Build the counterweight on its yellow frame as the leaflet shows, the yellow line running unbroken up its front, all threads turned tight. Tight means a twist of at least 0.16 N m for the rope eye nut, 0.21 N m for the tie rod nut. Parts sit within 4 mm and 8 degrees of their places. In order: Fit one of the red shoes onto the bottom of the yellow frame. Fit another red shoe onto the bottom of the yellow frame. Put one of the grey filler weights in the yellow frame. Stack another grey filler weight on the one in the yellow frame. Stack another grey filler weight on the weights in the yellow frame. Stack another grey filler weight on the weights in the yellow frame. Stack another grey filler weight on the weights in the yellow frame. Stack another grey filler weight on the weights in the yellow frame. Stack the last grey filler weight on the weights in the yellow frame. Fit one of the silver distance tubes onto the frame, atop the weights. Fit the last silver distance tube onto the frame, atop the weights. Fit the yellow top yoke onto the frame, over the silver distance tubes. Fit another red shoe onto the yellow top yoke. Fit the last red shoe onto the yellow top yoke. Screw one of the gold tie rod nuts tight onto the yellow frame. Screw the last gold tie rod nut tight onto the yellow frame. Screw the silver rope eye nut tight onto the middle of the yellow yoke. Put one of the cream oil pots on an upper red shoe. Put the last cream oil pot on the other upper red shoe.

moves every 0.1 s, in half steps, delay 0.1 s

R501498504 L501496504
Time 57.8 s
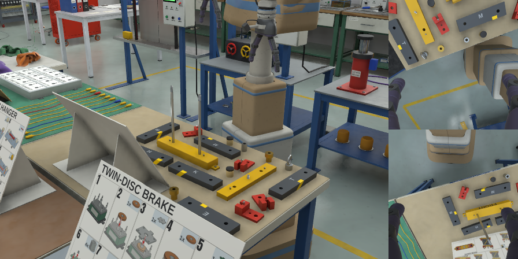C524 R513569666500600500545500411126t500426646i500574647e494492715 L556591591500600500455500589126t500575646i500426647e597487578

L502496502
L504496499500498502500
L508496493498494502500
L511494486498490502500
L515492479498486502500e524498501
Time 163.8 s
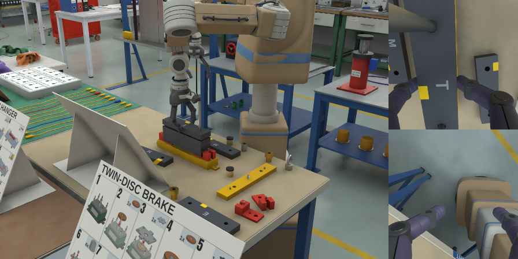C524 R497642730500600500600500494064t500481646i500562647e524544768 L486649588501600500430501429043t500510646i500450647e490547545

L502496500
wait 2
Lt500507499i500486500
Lt500514499i500479498
Lt500513498i500476496
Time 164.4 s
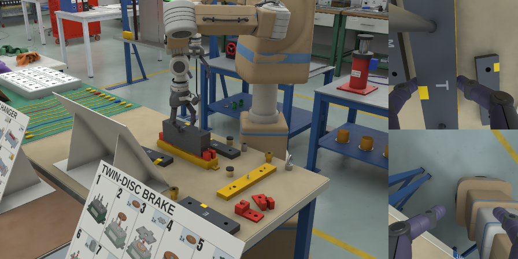C524 R497642730500600500600500494064t500481646i500562647e524544768 L486649589501600501430501429049t500512645i500447648e490547545

L502506498500500500500t500510500i500485497
Lt500500501i500501500
L503502497t500496502i500508502
Lt500495502i500508502
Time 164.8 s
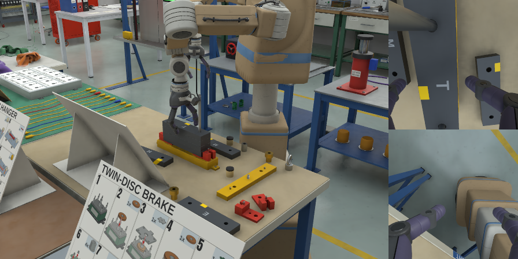C524 R497642730500600500600500494064t500481646i500562647e524544768 L486650589502600501430502429076t500523645i500431645e490547545

Li500505501
hold
Lt500499500
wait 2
L502476498
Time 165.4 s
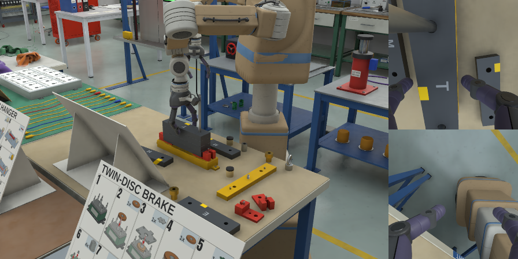C524 R497642730500600500600500494064t500481646i500562647e524544768 L486650589502600501430502429065t500519646i500437647e490547545

L502456498
L499450487
L494460470
L487472438
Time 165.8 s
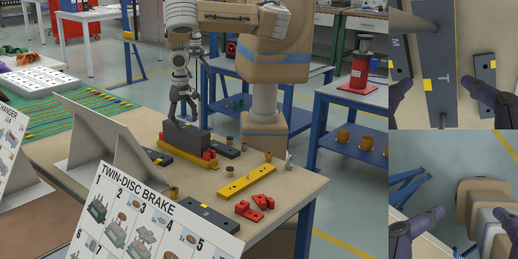C524 R497642730500600500600500494064t500481646i500562647e524544768 L485642587501600501430501429065t500518646i500437647e492541541

L482482404
L488494385
L496504378
L506510377e567528416
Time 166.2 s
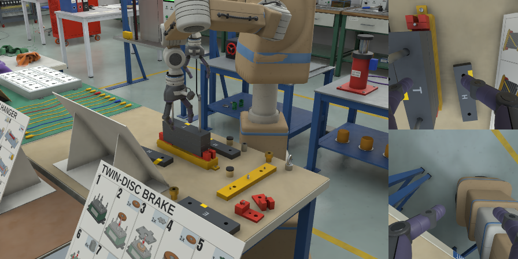C524 R497642730500600500600500494064t500481646i500562647e524544768 L482640567502600501430502429065t500518646i500437647e503541523

L514514378e575536420
L522518380
L528520379498500502500
L534520382
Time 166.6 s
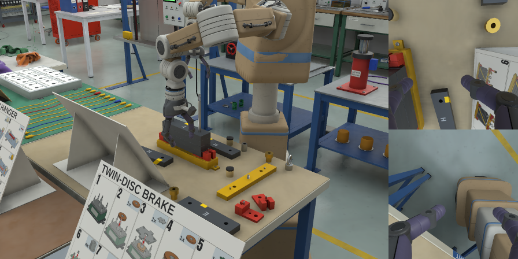C524 R497642730500600500600500494064t500481646i500562647e523544768 L485643541502600501430502429065t500518646i500437647e521548507

L539522388498500502500
L543526385
L545528387497500503500
L544528393
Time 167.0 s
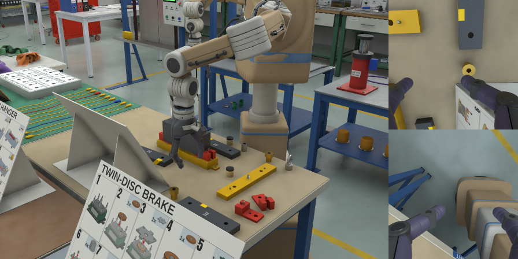C524 R497642730500600500600500494064t500481646i500562647e523544768 L493649516501600501430502429065t500518646i500437647e539553499

L545530395
L538530408
L531528425
L519526449
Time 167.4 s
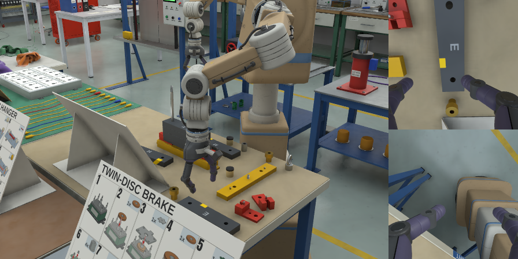C524 R497642730500600500600500494064t500481646i500562647e523544767 L502656495500600501430501429065t500518646i500437647e547556497

L510522473
L504512493
hold
hold
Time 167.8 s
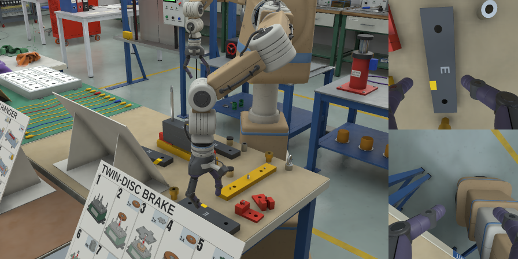C524 R497642730500600500600500494064t500481646i500562647e523544767 L503660490500600500430500429065t500518646i500437647e546557497

hold
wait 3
L501496504
hold
hold
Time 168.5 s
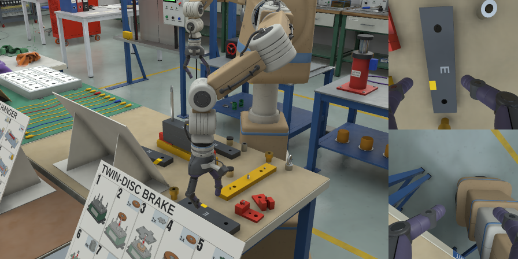C524 R497642730500600500600500494064t500481646i500562647e523544767 L503660490500600500430500429065t500518646i500437647e546557497

hold
L502520502500498500500
L502544502
L500550500e467518511
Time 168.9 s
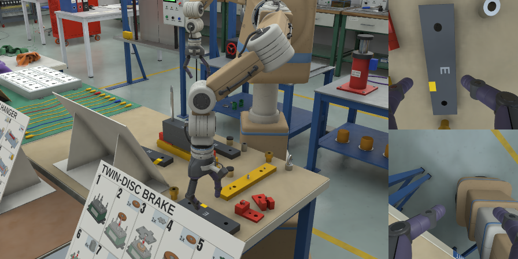C524 R497642730500600500600500494064t500481646i500562647e523544767 L503665490500600500430500428065t500518646i500437647e542557498

L502542500e476522507
L504534501
L502524502
L502512502
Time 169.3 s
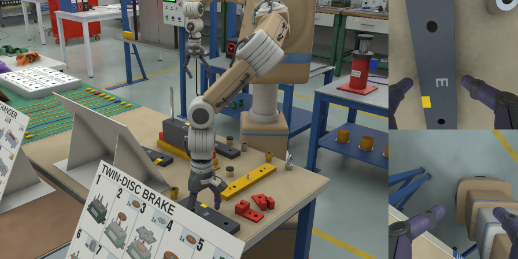C524 R497642730500600500600500494064t500481646i500562647e523544767 L503673490500600500430500428065t500518646i500437647e538561500

hold
hold
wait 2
Lt500494500i500505500
hold
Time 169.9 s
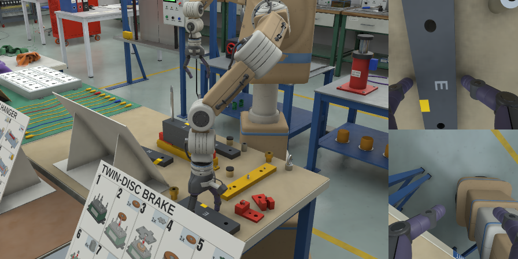C524 R497642730500600500600500494064t500481646i500562647e523544767 L503674490500600500430500428062t500517646i500438647e538561500

Lt500494500i500505500
Lt500494500i500505500
Lt500494500i500505500
Lt500499500i500505500
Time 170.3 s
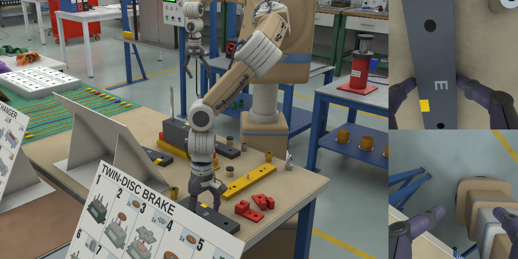C524 R497642730500600500600500494064t500481646i500562647e523544767 L503674490500600500430500428049t500510647i500445647e538561500

Li500505500
Lt500498499i500501500
Lt500485494i500518501
Lt500475487i500536497
Lt500469481i500549490
hold
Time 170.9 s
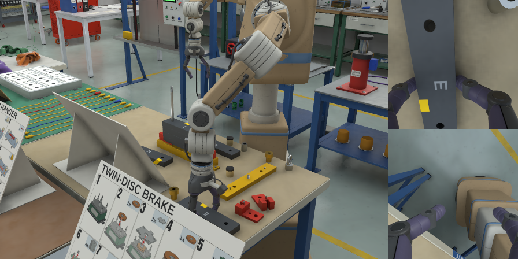C524 R497642730500600500600500494064t500481646i500562647e523544767 L503674490500600500430500428043t500508646i500449647e538561500

Li500549489
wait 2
L503480503
L503460507
L497438514
L492424527
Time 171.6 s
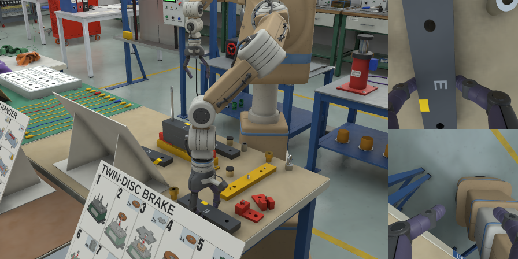C524 R497642730500600500600500494064t500481646i500562647e524544768 L503670491500600500430500428043t500508646i500449647e540560499

L484414554
L474410580
L470394594
L468396600
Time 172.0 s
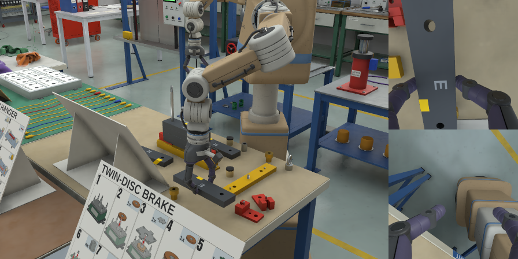C524 R497642730501600500600500494064t500481646i500562647e524544768 L498651506499600499430499428043t500508646i500449647e545556497

L470406600
L472414602
L474416603
L473414607e422452530
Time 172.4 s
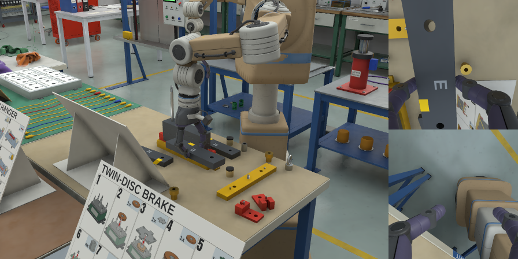C524 R497642730500600500600500494064t500481646i500562647e524544768 L492635526499600499430498428043t500508646i500449647e535552500

L477414608e418438538
L479414608e422420551
L482418611e428410560
L485420609e435402574
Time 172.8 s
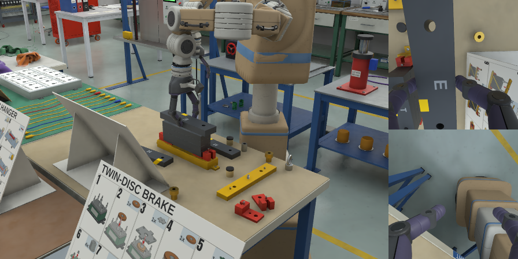C524 R497642730500600500600500494064t500481646i500562647e524544768 L487620548499600499430498428043t500508646i500449647e520537509

L488426614e442410582
L492432615e447430585
L497440616e453446586
L499444616e457454587
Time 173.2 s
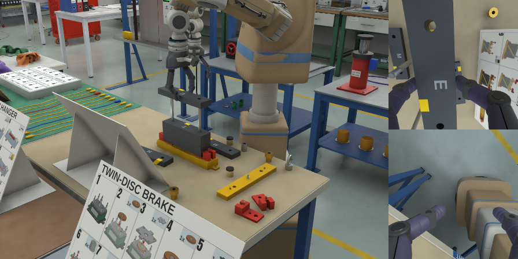C524 R497642730500600500600500494064t500481646i500562647e523544768 L485607571499600498430498428043t500508646i500449647e508521527

L505462601e465468578
L507480579e472482564
L506498548e479498539
L504506519e488508516
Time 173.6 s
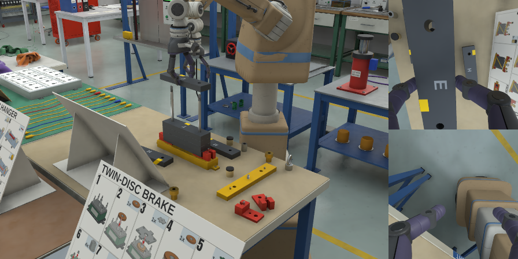C524 R497642730500600500600500494064t500481646i500562647e523544768 L485604588499600498430498428043t500508646i500449647e502517540

L503506505e493510505
Le498504500
hold
L504490501
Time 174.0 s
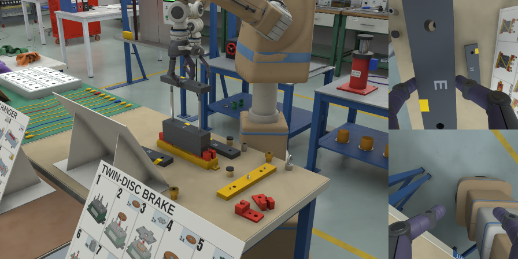C524 R497642730500600500600500494064t500481646i500562647e524544768 L485606589499600499430499428043t500508646i500449647e501518541

L504492501502502498500
L502496498
L503502495t500471482i500548489
L503506495
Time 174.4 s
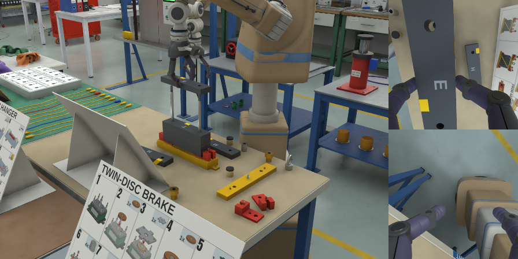C524 R497642730500600500600500494064t500481646i500562647e524544768 L486608589500600500430499429043t500508646i500449647e501519540

L504506499
L504506501
L504506501502500498500
L502500498
